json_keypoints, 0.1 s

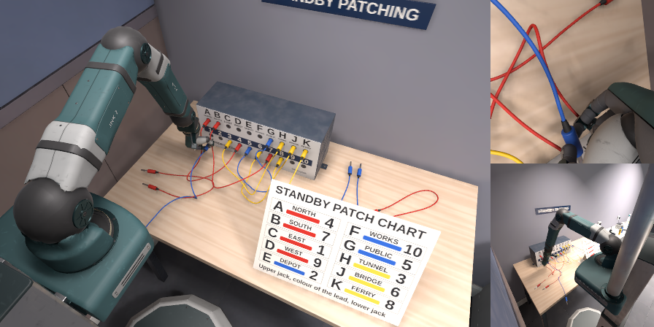R 628 79 77, 49 -51 -71, -5 80 -60, 3, tips 17 34 106, 18 58 108, 6 46 62. Base. Camera -69 -433 963, 58 30 -76, 42 -91 -5
{"arm": {"points": [568.2, 140.0, 161.5, 628.0, 70.2, 83.5, 627.0, 88.2, 69.9], "thumb": [17.3, 34.2, 105.9], "index": [18.3, 57.8, 108.1], "middle": [6.4, 45.8, 61.6]}, "base": [0.0, 0.0, 0.000]}

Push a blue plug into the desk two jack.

{"arm": {"points": [580.7, 140.9, 146.9, 638.8, 71.4, 67.6, 637.9, 87.3, 55.5], "thumb": [18.5, 44.8, 100.7], "index": [20.4, 46.7, 101.9], "middle": [6.5, 45.7, 61.3]}, "base": [0.2, 0.0, 0.000]}
